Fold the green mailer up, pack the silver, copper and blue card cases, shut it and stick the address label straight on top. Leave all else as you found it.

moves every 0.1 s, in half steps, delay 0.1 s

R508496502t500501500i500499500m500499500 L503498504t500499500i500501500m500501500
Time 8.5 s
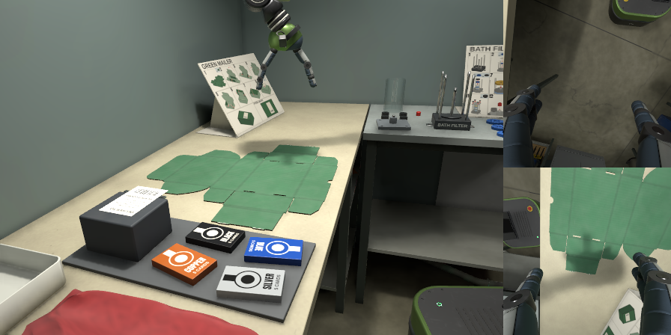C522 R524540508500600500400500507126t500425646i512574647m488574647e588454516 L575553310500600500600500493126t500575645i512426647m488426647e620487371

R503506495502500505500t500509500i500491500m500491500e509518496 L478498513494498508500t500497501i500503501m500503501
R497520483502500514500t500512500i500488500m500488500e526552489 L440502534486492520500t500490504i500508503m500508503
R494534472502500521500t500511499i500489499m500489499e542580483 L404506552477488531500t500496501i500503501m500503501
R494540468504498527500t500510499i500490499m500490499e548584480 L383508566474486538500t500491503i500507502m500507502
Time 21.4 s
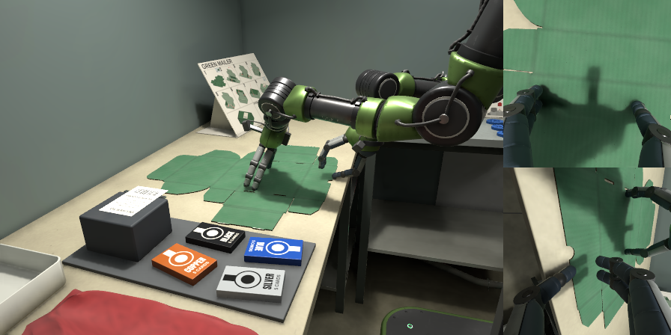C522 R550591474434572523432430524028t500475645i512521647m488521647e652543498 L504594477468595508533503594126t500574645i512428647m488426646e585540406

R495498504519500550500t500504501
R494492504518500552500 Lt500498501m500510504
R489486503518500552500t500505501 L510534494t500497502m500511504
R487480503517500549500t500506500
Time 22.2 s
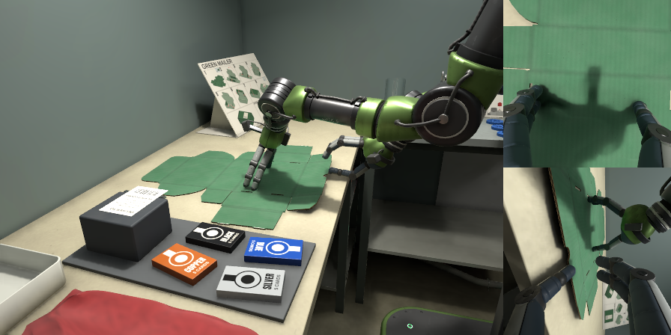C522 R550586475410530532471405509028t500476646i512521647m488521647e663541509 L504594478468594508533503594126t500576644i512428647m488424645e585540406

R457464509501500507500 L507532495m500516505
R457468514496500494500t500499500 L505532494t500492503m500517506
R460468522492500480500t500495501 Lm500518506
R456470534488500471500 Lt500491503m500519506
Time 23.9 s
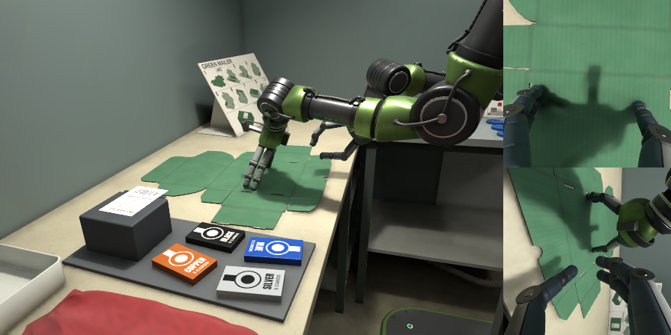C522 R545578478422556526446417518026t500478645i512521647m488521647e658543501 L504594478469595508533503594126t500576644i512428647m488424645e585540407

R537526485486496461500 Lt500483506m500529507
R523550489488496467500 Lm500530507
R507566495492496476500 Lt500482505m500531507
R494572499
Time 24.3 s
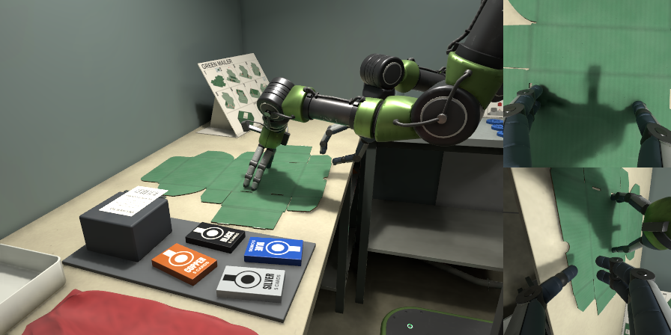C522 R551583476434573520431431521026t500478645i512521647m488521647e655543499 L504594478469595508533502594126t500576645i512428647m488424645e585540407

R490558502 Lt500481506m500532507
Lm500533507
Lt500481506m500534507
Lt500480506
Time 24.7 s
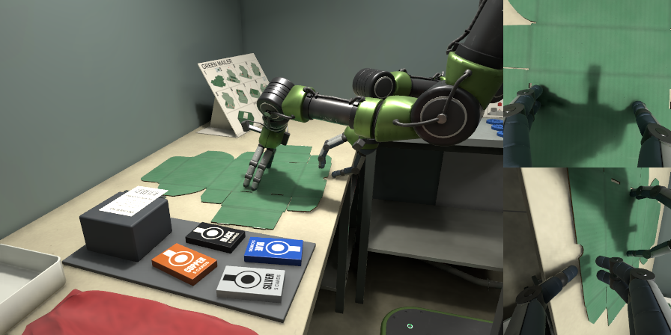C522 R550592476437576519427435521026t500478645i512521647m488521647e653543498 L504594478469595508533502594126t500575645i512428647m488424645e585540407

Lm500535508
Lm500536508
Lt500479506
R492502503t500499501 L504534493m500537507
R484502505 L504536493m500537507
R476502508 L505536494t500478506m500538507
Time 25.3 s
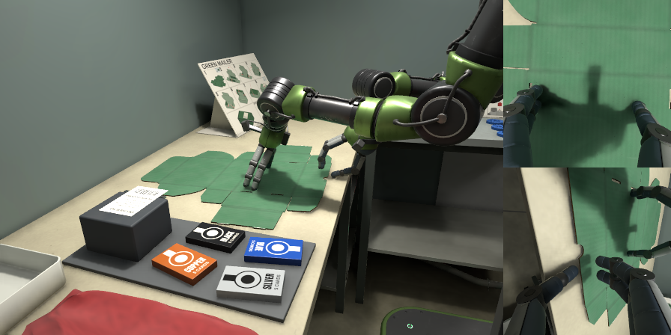C522 R550592476437576519427435521025t500479645i512521647m488521647e653543498 L504594478469595508533503594126t500575645i512428647m488425646e585540407

R473502509 L508536493
R478504507503500511500t500498500 L509536491m500539507
R487504504507500526500 L511536492t500478506
R492504503511500539500 L511538492t500478506m500539506
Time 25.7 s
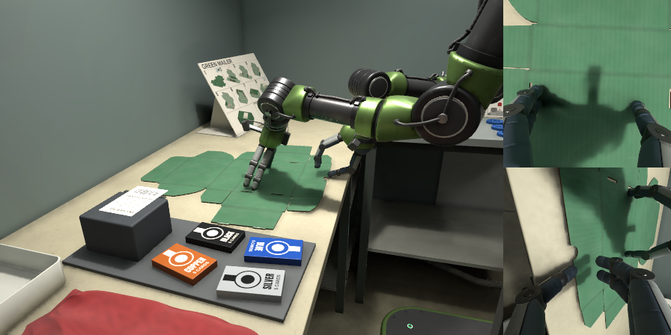C522 R547591477436575519429433521027t500477645i512521647m488521647e651544497 L504594478469595508533503594126t500573645i512428647m488426646e585540407

R495502502514500548500t500501501 L511538492m500539506
R495498502517500551500
R492494503517500551500 Lt500481505
R487488503517500551500t500502501
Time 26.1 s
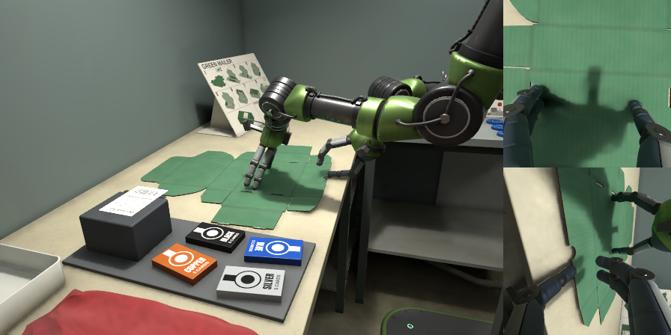C522 R548591477421557524446418516028t500475645i512521647m488521647e659542501 L504594478468594508533503594125t500571646i512428647m488429647e585540406

R482484504515500550500t500503501 Lt500482505
R478478504514498548500t500505501 Lt500483505m500536505
R473474504512498542500t500506500 Lt500485504
R464470504508498533500t500506500 Lt500487503m500533504
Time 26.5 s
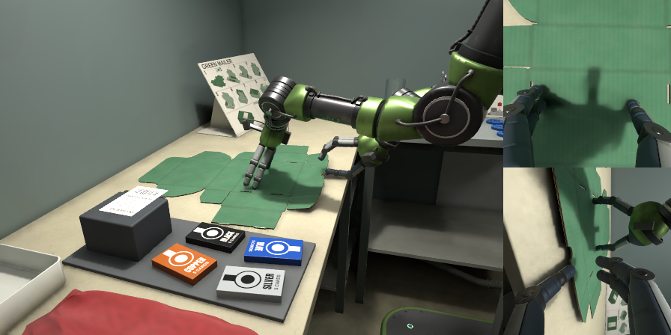C522 R548588477410535528467406509028t500475646i512521647m488521647e664541507 L504593478468594509532503595120t500568648i512428647m488432648e585540406

R459470506t500505500 Lt500489503
R451470509501498507500 Lt500491502m500531504
R450470510498500495500t500497502 L508542493t500492502m500530504
R450466519494500481500t500498501 L507542495t500493502m500528504
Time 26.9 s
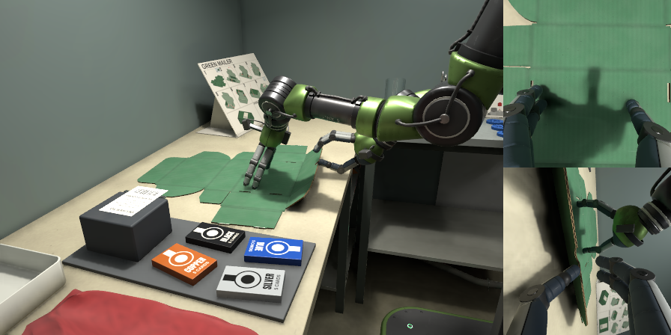C522 R544583478407526528475403507023t500480646i512521647m488521647e665541507 L504593477468594508532503595120t500568647i512428647m488433648e585540406

R451460531490500470500t500499500 L505542496t500493502m500527504
R457466532490500472500 Lt500494502m500526504
R469478525 Lt500495501m500525504
Rt500502499 Lt500496501m500524504
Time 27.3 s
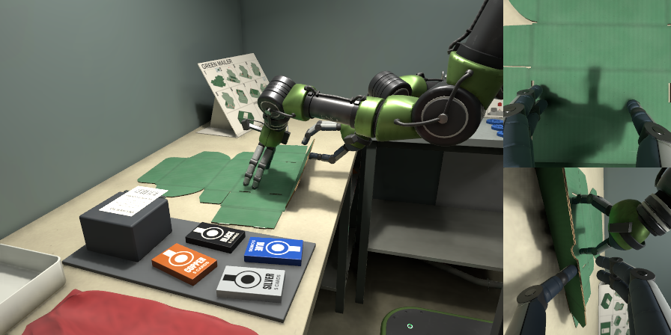C522 R537578482412539526463408511027t500476647i512521647m488521647e660542502 L504593477468595508532503595120t500568647i512428647m488433648e585540407

Lt500497501m500522504
Lm500521504
Rt500504499 Lt500498501m500520504
Lt500499501m500519504
R484498519497498492500 L505540494t500500501m500518504
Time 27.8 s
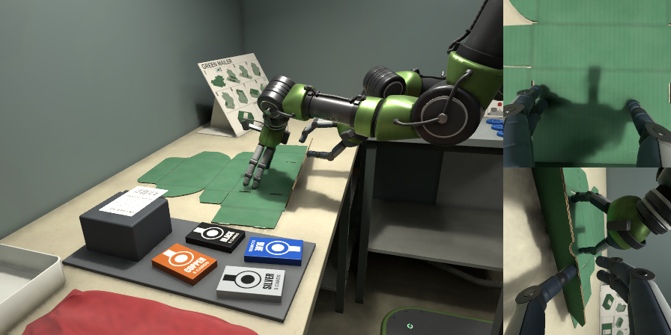C522 R537577482413541526461409512028t500476646i512521647m488521647e658543500 L504593477469595507532503595121t500569647i512428647m488434648e585540407

R467496542494496481500t500505498 L505538494t500501500m500517504
R456496560489496469500 L505538494t500502500m500515504
R450498571484500465500 L505538494t500502499m500514504
R451502569481504463500 Lt500503499m500512504
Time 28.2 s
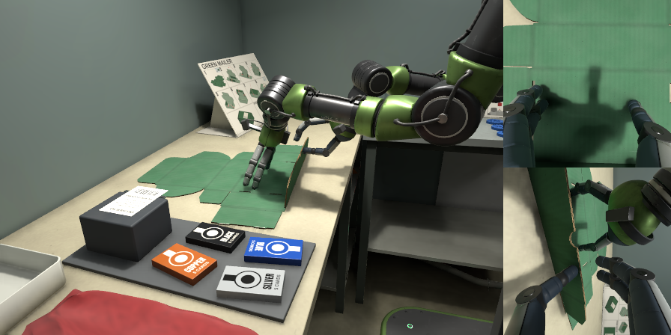C522 R533577488417551523451414514025t500478645i512521647m488521647e655543498 L503593477469595507532504595121t500570647i512428647m488434649e585540407

R452506563477510466500 Lm500511503
R455510553473516470500t500502500 Lt500503499m500509503
R455514544470522476500 Lt500504498m500507502
R458518535468526479500t500501501 Lm500506502
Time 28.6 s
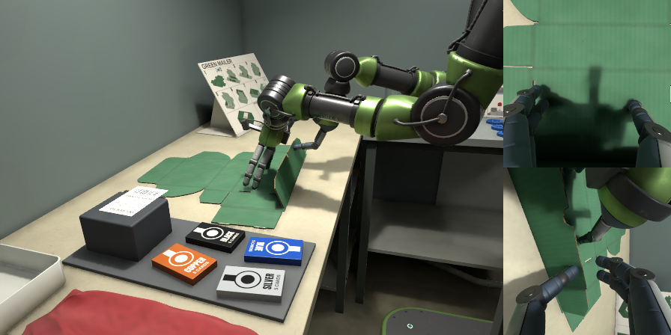C522 R527578497429567520438426527024t500479644i512521647m488521647e641544495 L503593477468595506532504595122t500571647i512428647m488435649e585540407

R460520526468528484500 Lt500504499m500505502
R464524522466530487500t500500501 Lt500503499m500504501
R469524518467532490500 Lm500503501
R495506509469530491500 Lm500502501
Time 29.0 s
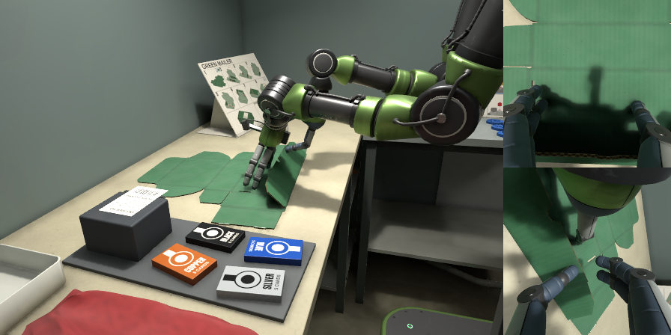C522 R522581501438577517437439548025t500479645i512521647m488521647e630543495 L504594477468595506532505595126t500574645i512428647m488434649e585540407

R528482498474526494500 Lm500501501
R561470486480520494500t500500501 Lt500499500m500501500
R588468478487514495500 Lm500499500
R604474472487514495500t500499500
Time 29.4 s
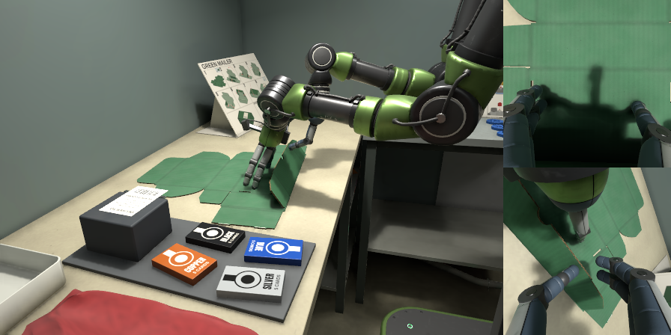C522 R526579500444582514442449564024t500479646i512521647m488521647e630543496 L504594478469595506532505595126t500574645i512428647m488432648e585540407

R608482472483516494500t500499500 Lm500498500
R592490478475522492500t500499499 Lt500499501m500498500
R568498485469528491500 Lm500497500
R546506494467532490500
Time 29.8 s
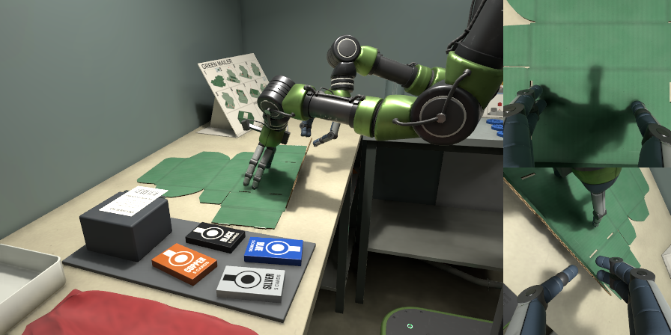C522 R543576497448585511447458574026t500478646i512521647m488521647e643544495 L504594478469595507532504595126t500574645i512428647m488432648e585540407

R530510499465532489500 Lm500496499
R521512504465534489500 Lm500495499
R516512504463534488500
R513514505463534488500 Lt500499501m500497499
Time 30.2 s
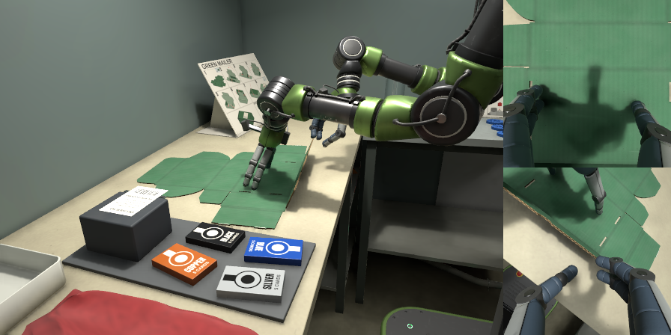C522 R548577497454589503460476588026t500478645i512521647m488521647e648544494 L504594477469595507532503595126t500574645i512428647m488427647e585540407

R515514506463534488500 Lt500498501
R513514505465534489500 Lm500500499
R512514506465532489500 Lt500497501m500501500
R512516506465532489500
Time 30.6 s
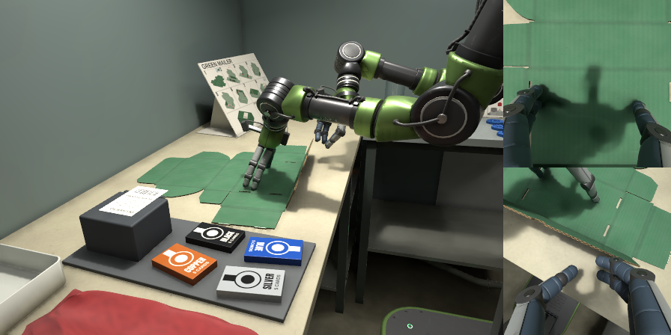C522 R551579497460591494476496597026t500478645i512521647m488521647e649544493 L503594477469595508533502594126t500575645i512428647m488426645e585540406

R512518508464534491500 Lm500502502
R509518509464534491500 Lt500496502m500503502
R506522510465534489500
R500526513465534489500 Lm500504502
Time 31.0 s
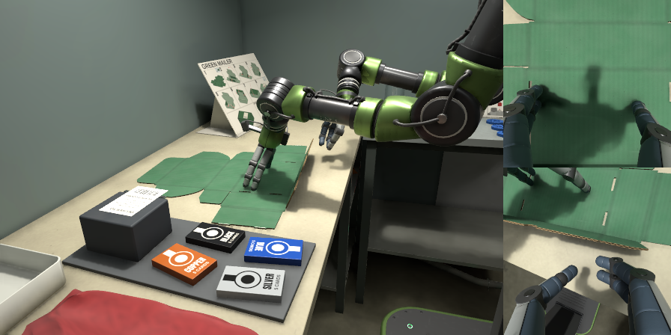C522 R553582498463591483494516599026t500478645i512521647m488521647e651544492 L503594477469595508533502594126t500574645i512428647m488425646e585540406

R496530516465534489500 Lm500505502
R492534516465534489500 Lt500496502
R491534518465532489500 Lt500495502m500506502
R491528513472526493500
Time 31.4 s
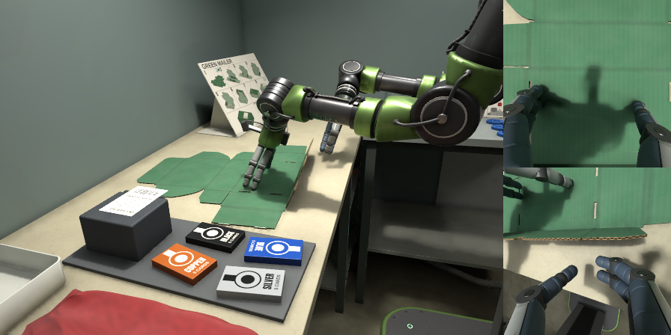C522 R552587500465589472514534593026t500478645i512521647m488521647e650544491 L503594477469595508533502594126t500575645i512428647m488425646e585540406

R493518510 Lm500507503
R495508504492508498500 Lt500494502
Lm500508503
hold
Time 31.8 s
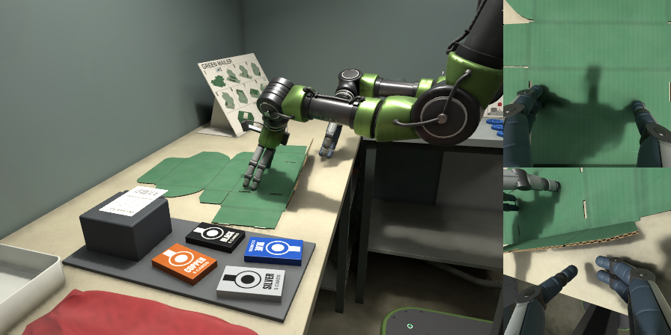C522 R552589502465587467523543587026t500478645i512521647m488521647e649544492 L503594477469595508533502594126t500574645i512428647m488425646e585540406

Lt500494502m500509503
Lm500510503
Lt500493502m500510504
hold
R499502497 Lm500511504
Lt500492503m500512504
hold
Lm500513504
hold
Lt500491504m500514505
hold
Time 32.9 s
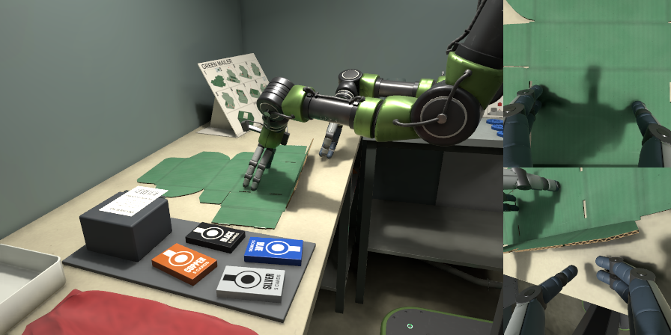C522 R552589502465587467523543587026t500478645i512521647m488521647e649544491 L503594477469595508533503594126t500575645i512428647m488425646e585540406

R497500505t500504500i500495500m500495500 Lm500515505
R490502524 Lt500490504
R483502543t500504500i500495500m500495500 Lm500516505
R474502556i500499500m500499500
R466500561t500509497i500493498m500493498 Lt500489503m500517505
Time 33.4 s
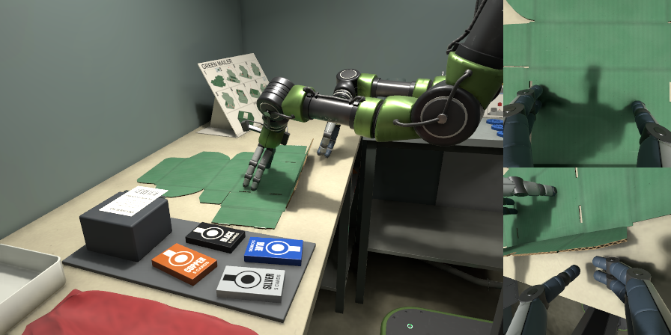C522 R550590505465587466523543587017t500482645i512516647m488516647e647544493 L503594477469595508533503594126t500575645i512428647m488426646e585540406

R461498559t500501500i500499500m500499500
R450494553t500508497i500493497m500493497 Lm500518505
R437490544500498496500t500498501i500501500m500501500
R426486530499496493500t500498502i500502501m500502501 Lt500488504m500519505
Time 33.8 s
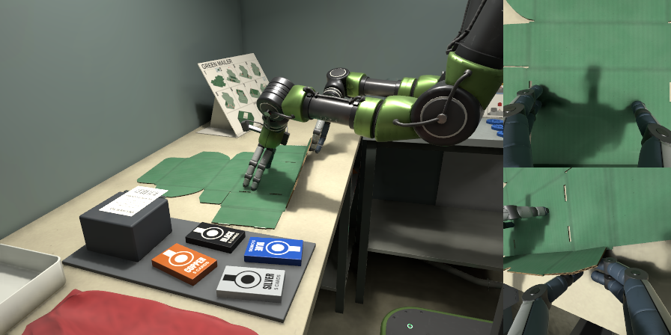C522 R544589514465587466523543587006t500488643i512511645m488511645e639544498 L503594477469595508533503594126t500574645i512428647m488425646e585540406

R419482504498494490500t500496503i500504502
R421482475497494487500t500497502 Lm500520505
R431484447497494487500
R448488426496494487500t500497501 Lt500487505m500521506
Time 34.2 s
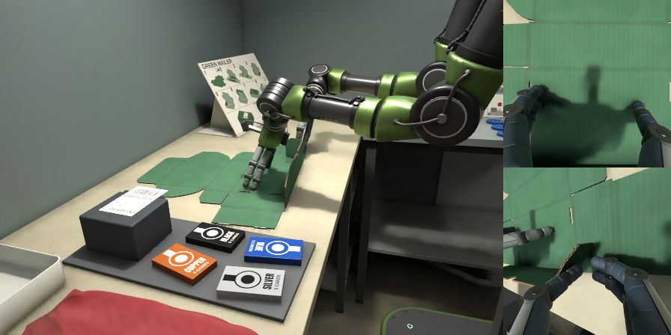C522 R532587515471589464523543588012t500485646i512515647m488514646e627542505 L503594477469595508533503594126t500574645i512428647m488425645e585540406

R466494413496494487500 Lm500522506
R481496405496494487500
R495500403497494487500t500498500 Lm500523506
R503492411497496489500 Lt500486504
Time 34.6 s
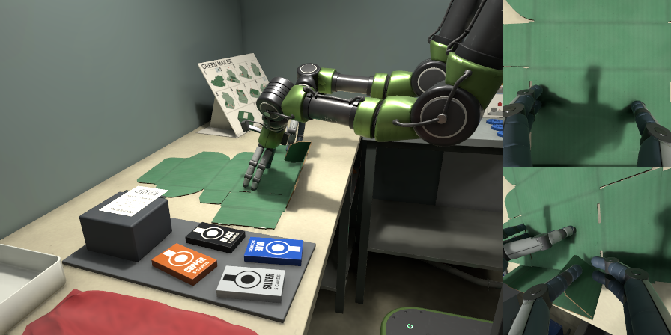C522 R527585501478590462523543588014t500484646i512515647m488514646e622541504 L503594477469595508533502594126t500574645i512428647m488425645e585540406

R504464439 Lm500524506
R502432465497498496500
R500410487t500501499 Lt500485505m500525507
R500410496t500502499
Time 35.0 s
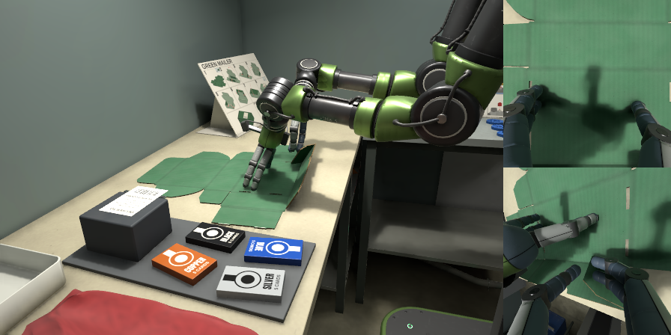C522 R528579492482590461523543587015t500482646i512515647m488515647e623541502 L503594477469595508533503594126t500575645i512428647m488426645e585540406

R501436498 Lm500526507
Rt500501500
Lt500484505m500527506
hold
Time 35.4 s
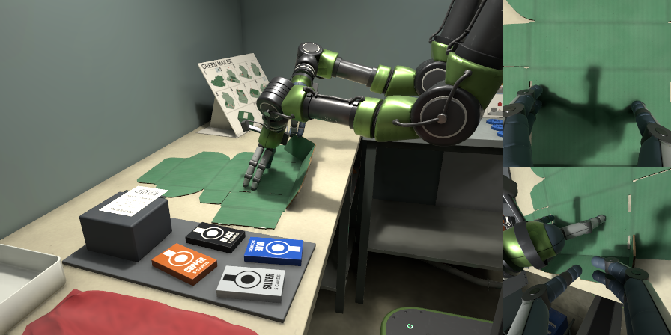C522 R529570492483590460523543587013t500484645i512515647m488515647e622541502 L503594477469595508533503594126t500575645i512428647m488426646e585540406

Lm500528506
R497500501 Lt500483505
hold
Lm500529507
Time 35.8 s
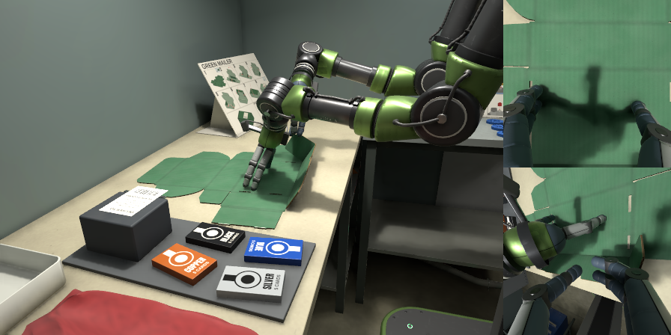C522 R528569492483590460523543587013t500484645i512515647m488515647e622541502 L503594477469595508533503594126t500574645i512428647m488426646e585540406

R497500501 Lt500482506
Lm500530507
hold
Lm500531506
Lt500482505
hold
Lt500481505m500532506
hold
R498500499 L506530492
Re497510501 Lm500533506e504512497
R498498499e495520502 Lt500481505e505524496
Re492532503 Lm500533506e504536497
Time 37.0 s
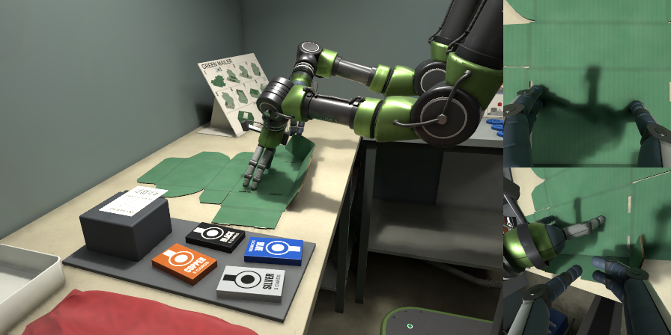C522 R528569492483590460523543587013t500484645i512515647m488515647e622541502 L503594477469595508533503594126t500573645i512428647m488427646e585540406

Re492540503 Le504544497
Re489544503 Lt500482505m500533506e504548497
R500502500e489544503 Le504548497
Re489540503 L505532494e504544497
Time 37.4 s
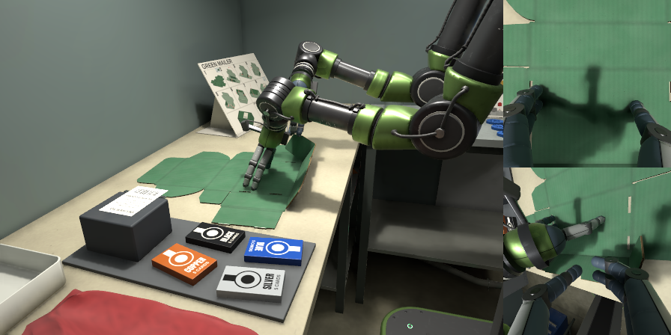C522 R528569492483590460523543587013t500484645i512515647m488515647e621547502 L504594477469595508533502594126t500572646i512428647m488427646e585546406

Re492532503 Lt500483505m500534506e504536497
hold
hold
hold
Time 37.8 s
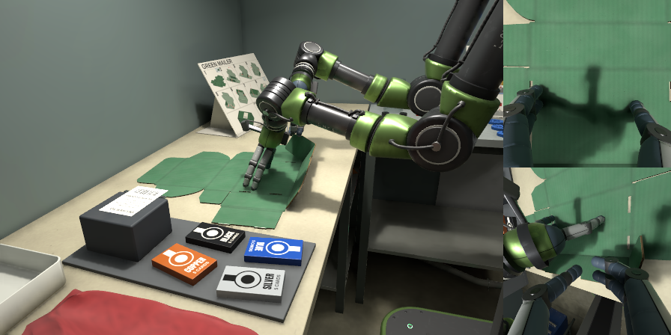C522 R528569492483590460523543587013t500484645i512515647m488515647e619552503 L504594477469595508533503594126t500572646i512428647m488427646e585551407

R498502499
hold
Lt500484505
Lm500535506
Rt500499500i500501500m500501500
R485502524503502504500t500491500i500509500m500509500
R464502562504506509500t500490500i500510500m500510500
R445500600506508514500
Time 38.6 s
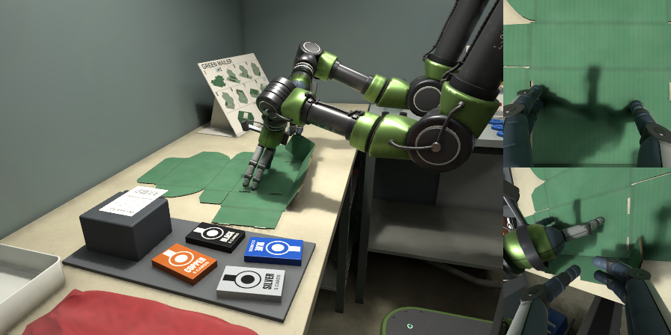C522 R527569493482590461523543588022t500480646i512519647m488519647e619552503 L503594477469595508533503594126t500573646i512428647m488428646e584552407

R431500622504510518500 Lm500535506
R426502628504510518500t500499500i500501500 Lt500484505
R424508627504510518500
R420526616505508516500
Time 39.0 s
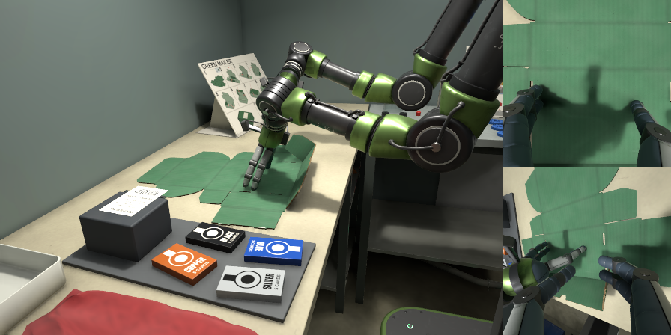C522 R516569511472589464523543587033t500474645i512524647m488525647e612549509 L503594477469595508533503594126t500573646i512428647m488428646e584552407

R420548600507506513500 L505534494
R421572581510504507500
R422590565510502503500
R433596544509502500500
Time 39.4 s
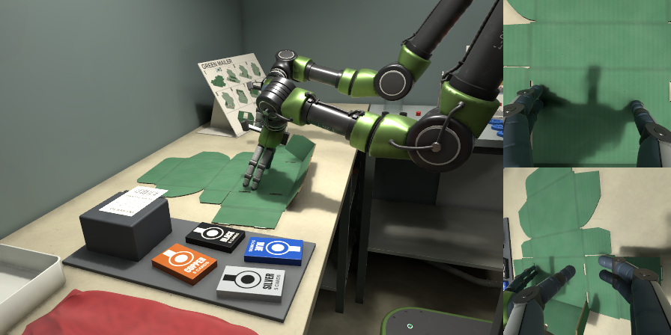C522 R503577527465588467523542588033t500474645i512524647m488525647e603543518 L503594477469595508533503594126t500573646i512428647m488428646e584552407

R450594524
R467574503505500498500
R481546488
R488522480 Lt500485504m500536506
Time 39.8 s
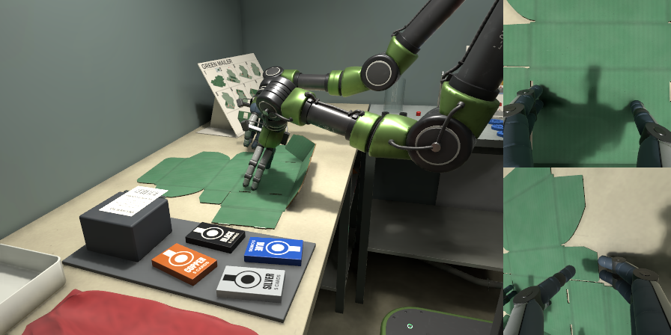C522 R495590531466589470524539589033t500474645i512524647m488525647e594537522 L503594477469595508533503594126t500573646i512428647m488428646e584552407

R490508475
R492502480494500504500
R497500489481500506500
R499498497471500508500m500497500
